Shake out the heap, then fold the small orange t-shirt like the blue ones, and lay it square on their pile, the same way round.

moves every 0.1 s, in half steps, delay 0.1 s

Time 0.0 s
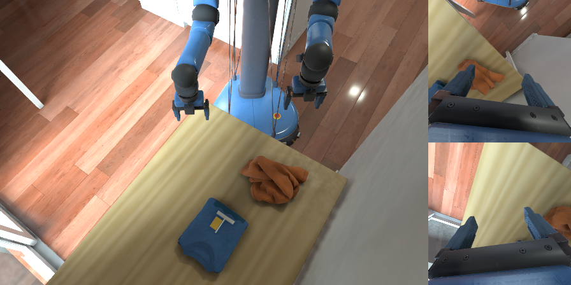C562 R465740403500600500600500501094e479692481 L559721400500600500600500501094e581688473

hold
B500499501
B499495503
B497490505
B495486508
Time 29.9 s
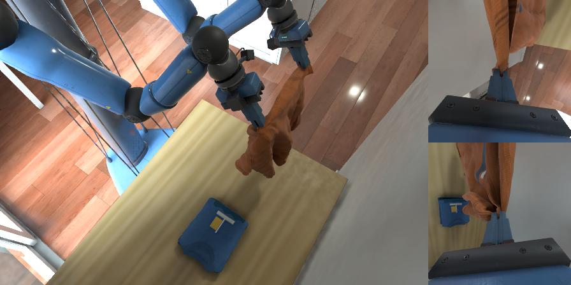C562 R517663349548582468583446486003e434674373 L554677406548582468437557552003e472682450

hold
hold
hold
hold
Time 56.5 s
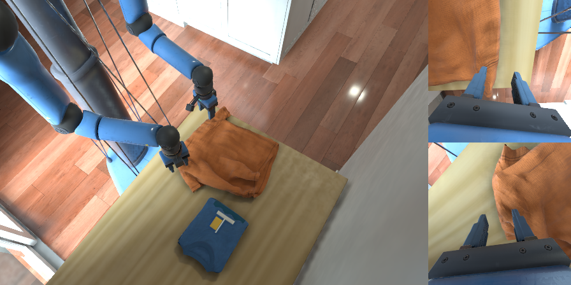C562 R449771368500600500588500548049e371698379 L476771428500600500433500575050e417697481

hold
L496498503
R500498500 L494498503
L496498503
hold
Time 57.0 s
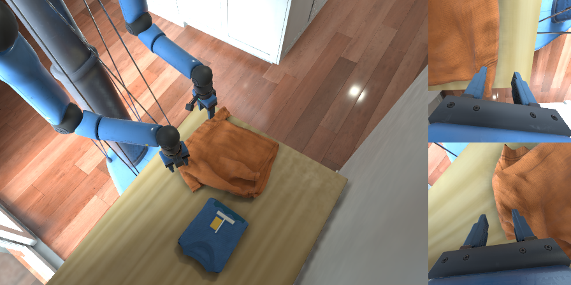C562 R449771368500600500588500548049e371698379 L475771428500600499433500575050e417697481

hold
hold
R511490494498496498500 L513490494500506500500
R524480488498492498503 L528480487502514498500
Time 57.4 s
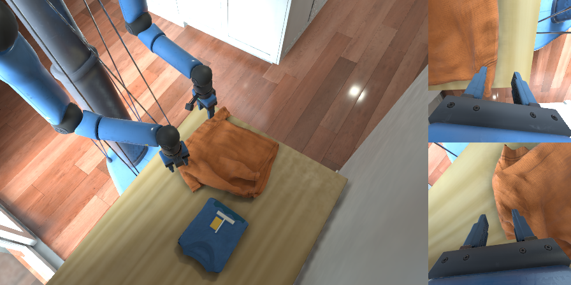C562 R449771368500600500588500548049e371698379 L475771429500600499434500575050e416697481

R534472485498490498500 L540474484501518496500
R538470482497488496500 L544470483499522496500
R543466479497488496500 L550464480499526496500
R547462476497486496500 L553462478501526496500
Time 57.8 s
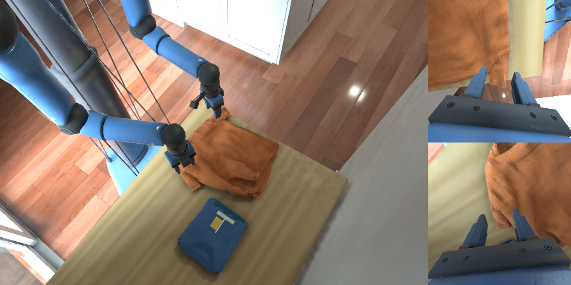C562 R457765364502600498583499555052e376698378 L484765425502600499446502584050e421698477

R549458476495484497500 L559460475501528494500
R551456476495484497500 L563458474501530494500
R555454473497484496500 L564454472501532494500
R558452473497482496500 L566452471501534494500
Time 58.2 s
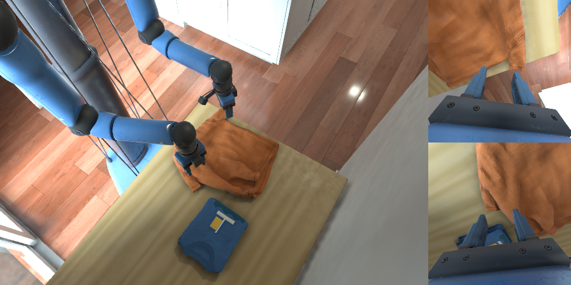C562 R469755359505600496576498565052e385697376 L498755419507600499467503594050e429698470

R560450472495482495500 L568452471501534494500
R558450473495482495503 L568452471501534494500
R560450472495480495500 L568450471501534494500
R558452473495482497500 L568450471501534494500
